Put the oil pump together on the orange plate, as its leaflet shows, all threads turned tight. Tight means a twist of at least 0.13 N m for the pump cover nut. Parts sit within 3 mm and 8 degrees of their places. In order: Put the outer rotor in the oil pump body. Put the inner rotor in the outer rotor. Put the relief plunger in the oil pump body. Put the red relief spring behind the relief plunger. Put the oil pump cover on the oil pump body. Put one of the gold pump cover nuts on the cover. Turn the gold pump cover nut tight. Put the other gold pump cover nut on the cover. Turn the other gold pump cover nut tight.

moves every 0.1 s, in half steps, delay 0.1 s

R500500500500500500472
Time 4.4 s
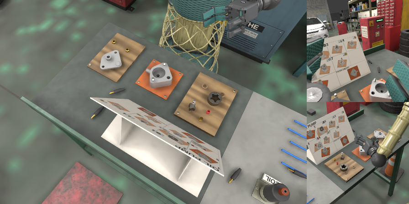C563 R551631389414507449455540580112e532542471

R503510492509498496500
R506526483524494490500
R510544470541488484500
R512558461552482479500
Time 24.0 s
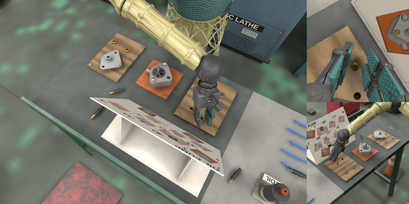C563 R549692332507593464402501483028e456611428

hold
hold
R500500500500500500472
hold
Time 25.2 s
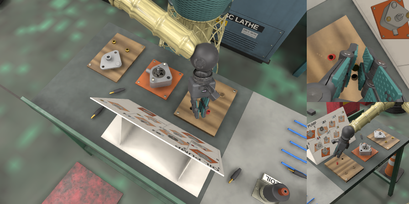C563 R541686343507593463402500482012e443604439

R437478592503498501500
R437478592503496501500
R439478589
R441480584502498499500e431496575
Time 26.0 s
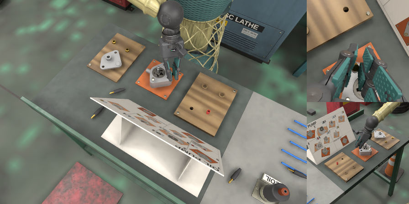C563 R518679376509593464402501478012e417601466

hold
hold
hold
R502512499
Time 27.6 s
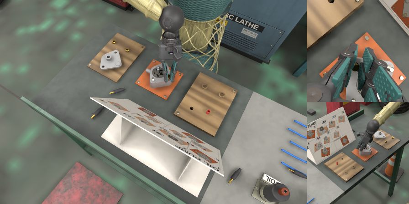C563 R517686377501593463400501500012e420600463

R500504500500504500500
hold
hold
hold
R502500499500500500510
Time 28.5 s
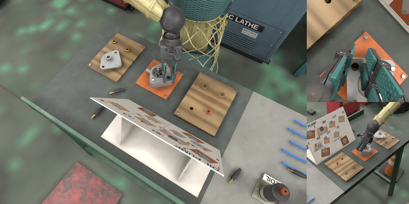C563 R517686377500593463400501503022e421600462

R512468491
R531464475501494502500
R558480451503490501500
R576498436502488499500e560508433
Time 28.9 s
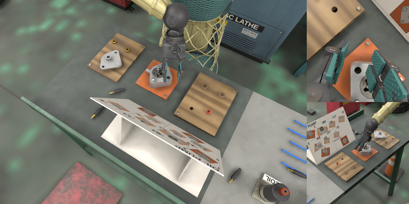C563 R524680371501593464400501498044e427597457

R580508430500486500500
R580508430498486501500
R580508431498486501500
R580508431500486500500
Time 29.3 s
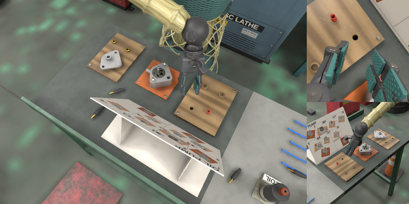C563 R541682356504593465401500488044e442599443

R577508433499486498500
R567506441497488499500
R551506456498490501500
R532502472498494501500
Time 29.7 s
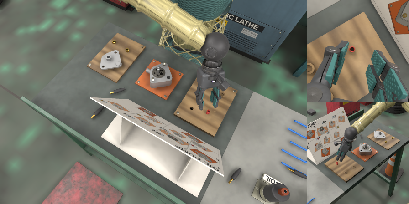C563 R555684344507594466402500479044e455603432

R514500486
hold
hold
hold
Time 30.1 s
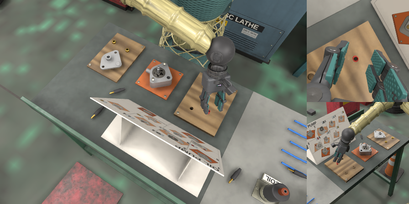C563 R556684342508593465402500478044e457604431

R501518493499500498483
R505536485
R504542483
R502532488
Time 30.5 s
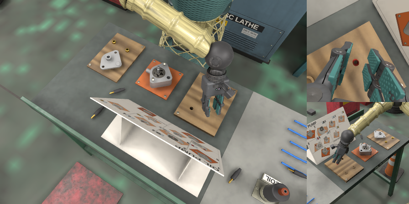C563 R557690340509593465402501478027e458607429

R501518497
hold
hold
hold
hold
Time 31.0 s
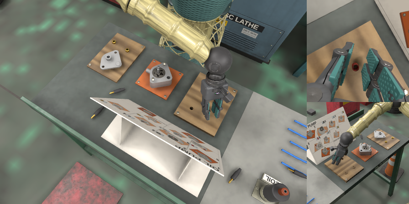C563 R557692339509593465402501478027e458608428

R500500500500500500473
hold
hold
hold
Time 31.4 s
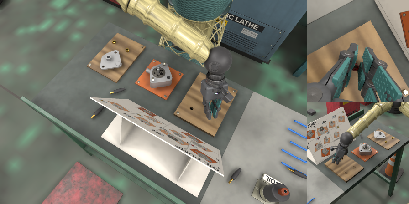C563 R557692339509593465402501478012e458608428

R499496503
R488482513e481494512
R472468528e465484525
R448466549e443480540
R432472566
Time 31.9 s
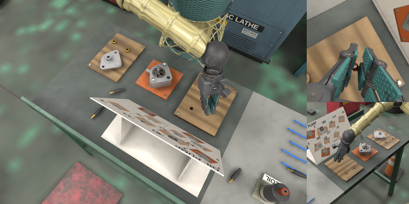C563 R551687345508593464402501478012e451605434

R424476573
R420478575
R420478575
R420478575
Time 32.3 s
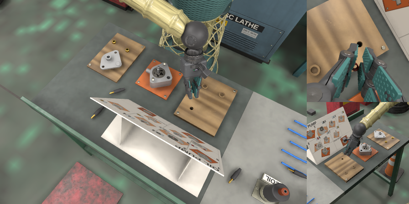C563 R535682361509593464402501478012e433601448

R426480573
R432482568
R447490551e448506557
R462498534503498501500
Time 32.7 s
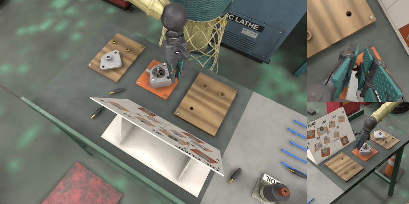C563 R520678375509593464402501478012e419600463

R481502516
hold
hold
hold
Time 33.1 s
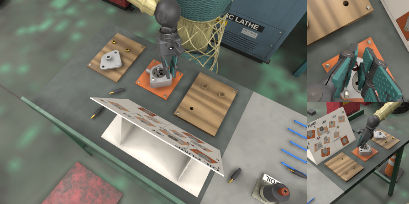C563 R518679377509593465403501477012e417601466

R500512500
R500522500
R502524499
R502518499500502500500
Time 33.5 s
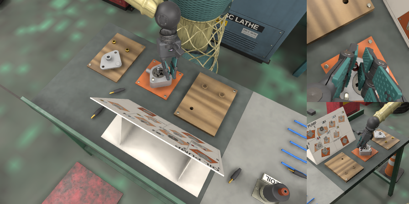C563 R518682377509593465403501477012e417602465

R500512500500508500500
R500506500500514500500
R500502500500518500500
R500502500500520500500
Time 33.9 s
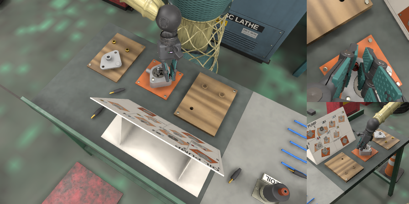C563 R518684377506593465401501486012e418602464

R500502500500518500500
R500504500500516500500
R500504500500512500500
R500506500498508501500
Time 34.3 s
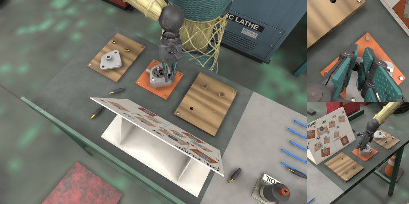C563 R517685377502593464400501498012e420600462

R500506500500506500500
R500506500500506500500
hold
hold
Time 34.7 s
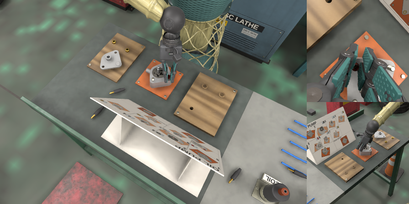C563 R517686377500593464400501502012e421600462

hold
R500500500500500500510
hold
hold
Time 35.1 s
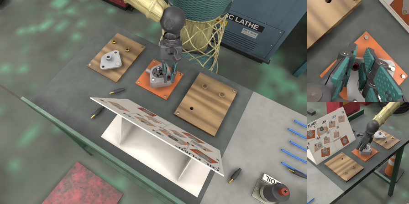C563 R517686377500593464400501502022e421600462

hold
R501486502500500500540
R501462502500502500540
R491438506502506499532e494478522
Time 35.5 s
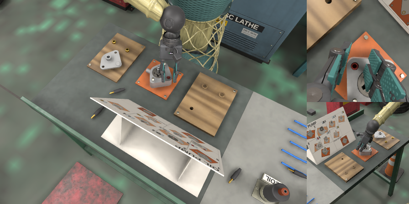C563 R517683377500593464400501503057e421598463

R475426512502510499500e485478534
R449442523504514499500
R425474534504516499500
R409502543504516500500
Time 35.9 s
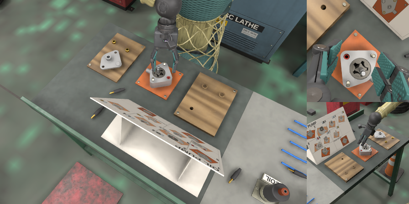C563 R507671382498594466401502512066e415596473

R406514544503514501500
R407516543503514501500e445530573
R408516545503516501500
R406516544504516500500
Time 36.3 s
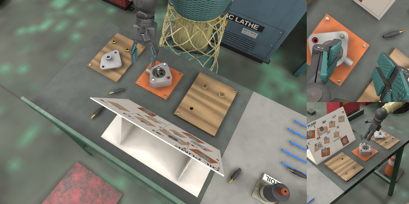C563 R487675391494594468403502523066e403601490

R407516543504516500500
R409516543503516501500
R409514543503516501500e459540581
R410516544503514501500e463546579
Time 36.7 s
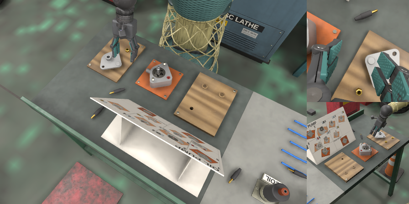C563 R467678400491595470406501534066e394609507

R415516540503514501500
R431514532503512501500
R451512524501510502500
R473508513
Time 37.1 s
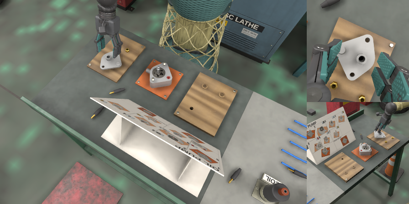C563 R452681407488595472409501542066e388617521

hold
hold
R502500499
hold
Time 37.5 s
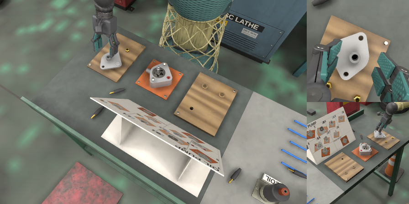C563 R450682408488595472410501543066e388617522

R500506494500500500476
R497518482
R498528479
R499530487
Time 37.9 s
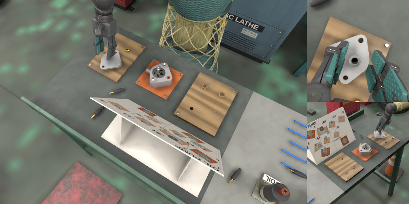C563 R450685405488595472410501543042e388617519

R501528497
R502526499
R502520499
hold
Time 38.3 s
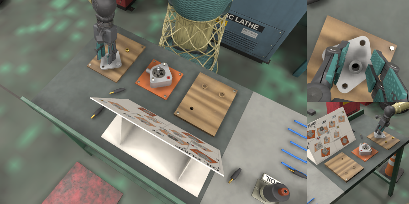C563 R450691405488595472410501543042e388619518

R501502502
hold
hold
R502500499502500499460
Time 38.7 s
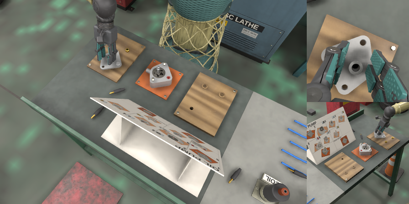C563 R450691405488595472410501543042e388619518

R500500500500500500460
R500498500500500500461
hold
hold
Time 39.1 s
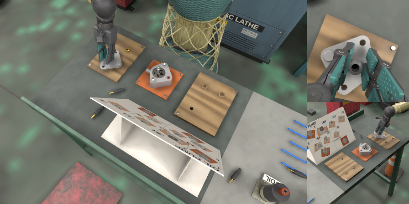C563 R450691405488595473410501543024e388619518

hold
R509488496
R522470491
R545456484
R571450474e525458443
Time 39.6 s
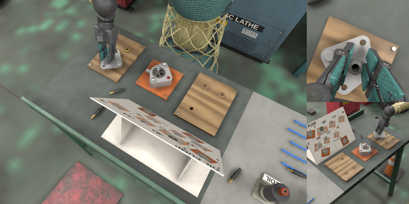C563 R453687403488595473410501543024e390615514

R588452467e533452427
R596456464e541448419
R596454464e546448421
R594454465
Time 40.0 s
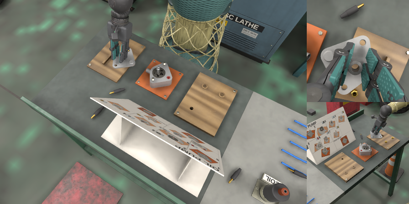C563 R471678397488595473410500543024e398604497

R592456466
R594456465
R591460464
R588464467497500499500e553466438
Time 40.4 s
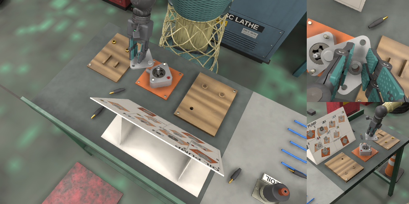C563 R491669389487595473410500543024e411593482

R573480473
R553504481
R530524488
R511536496
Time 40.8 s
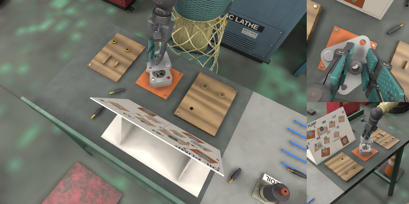C563 R505667384488595472410501543024e419590472

R502532499
hold
hold
R501498502
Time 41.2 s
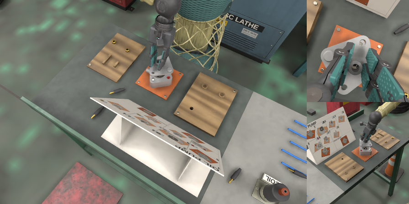C563 R505672383488595472410501543024e419592471

hold
R500504500
R500512500502500499500
R500518500
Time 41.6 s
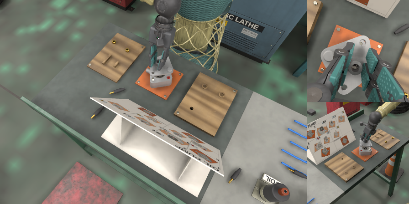C563 R505673384488595472410501543024e419592471

R500518500
R500514500
R502512499
R502510499
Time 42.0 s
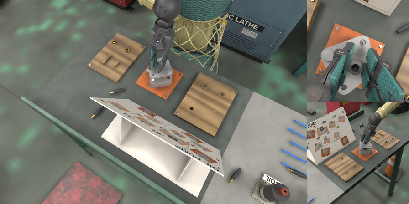C563 R505676383488595473410501543024e419593470

R501508502
R501506502
R501506502
R502508499
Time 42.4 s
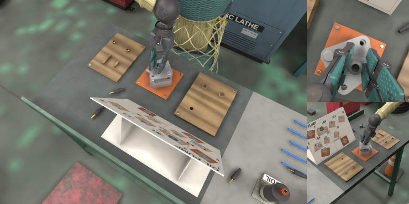C563 R505678384488595473410501543024e418594469

R502508499
R500506500
R501504502
R501504502
